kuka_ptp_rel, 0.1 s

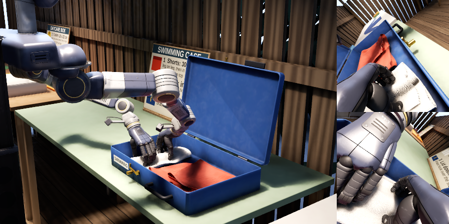R joints 14 82 -128 49 -17 43 89, 557 -27 27, 0 7 -100, 5 100 7, 57, tips 15 11 124, 21 83 125, 4 83 125, -13 84 122, -27 87 109. L joints 30 61 -101 81 91 -42 -45, 433 -30 29, 1 -7 -100, -4 100 -7, 51, tips 14 -15 124, 21 -80 125, 4 -81 125, -13 -81 121, -28 -83 109. Torso joints 632. Base. Camera -431 -1433 716, 56 78 -28, 81 -58 -1

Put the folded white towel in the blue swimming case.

R: PTP_REL {A1 0.03, A2 -0.01, A3 0.00, A4 -0.10, A5 -0.06, A6 0.20, A7 -0.17}
R: GRIP(65.7)
R: SET_middle({middle_x 0.0, middle_y 0.9, middle_z 0.4})
L: PTP_REL {A1 0.16, A2 0.01, A3 -0.02, A4 0.10, A5 0.01, A6 -0.05, A7 -0.05}
L: GRIP(60.4)
L: SET_thumb({thumb_x 0.5, thumb_y 1.8, thumb_z -0.1})
L: SET_little({little_x 0.4, little_y -1.7, little_z 0.0})
